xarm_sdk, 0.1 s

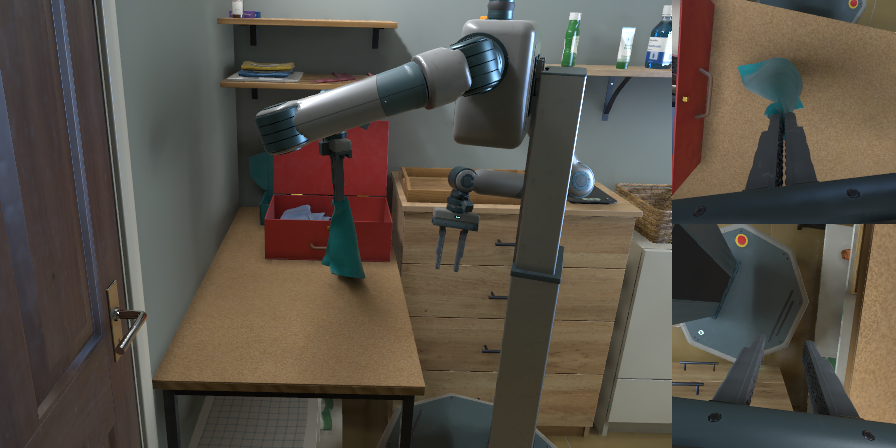R 129 -29 852, 5 19 -98, 95 30 11, 44. L 426 98 1063, -8 -3 -100, -65 76 3, 4. Base. Camera -142 1571 1548, 34 -88 -34, -93 -37 2
right.set_servo_cartesian([128.8, -29.3, 851.7, 173.7, -9.6, 108.7])
right.set_gripper_position(291)
left.set_servo_cartesian([426.2, 98.1, 1062.8, 178.2, -4.5, -139.3])
left.set_gripper_position(28)
base.move(0.0, 0.0, 0.0)

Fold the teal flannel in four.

left.set_servo_cartesian([426.2, 98.4, 1060.9, 178.2, -4.5, -139.5])
left.set_gripper_position(0)
